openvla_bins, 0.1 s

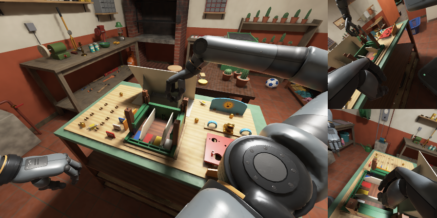R 46 -40 537, -4 94 35, -88 -20 43, 4, tips 18 39 121, 25 59 123, 6 59 123, -13 40 65. L -301 229 388, 1 77 64, -81 38 -45, 13, tips 16 -32 123, 25 -62 125, 6 -62 124, -13 -40 67. Base. Head -39 40. Camera 553, 0 -77 -64

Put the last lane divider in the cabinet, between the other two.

147 124 134 130 143 135 23 127 118 132 128 133 130 128 133 131 128 128 130 128 128 128 128 128 128 36 128 128 128 128 128 128 128 128 128 128 128 128 128 128 128 128 128
